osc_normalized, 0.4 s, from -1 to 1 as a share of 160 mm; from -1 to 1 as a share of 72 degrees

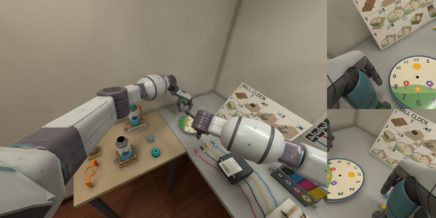R 684 5 98, 6 13 -99, 82 -57 -2, 27, tips 22 25 153, 22 91 155, 9 54 93. L 900 176 63, -13 -10 -99, -57 82 0, 27, tips 21 -25 153, 22 -91 154, 9 -54 93. Base. Camera 151 33 718, 69 29 -66, 39 -92 0

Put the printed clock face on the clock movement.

[0.143, 0.253, -0.167, 0.002, 0.000, -0.217, 0.55, 0.000, 0.000, 0.000, 0.000, 0.000, 0.000, 0.000, 0.000, 0.000, 0.002, 0.001, -0.004, 0.000, 0.000, 0.000, 0.55, 0.000, 0.000, 0.000, 0.000, 0.000, 0.000, 0.000, 0.000, 0.000, 0.000, 0.000, 0.000]
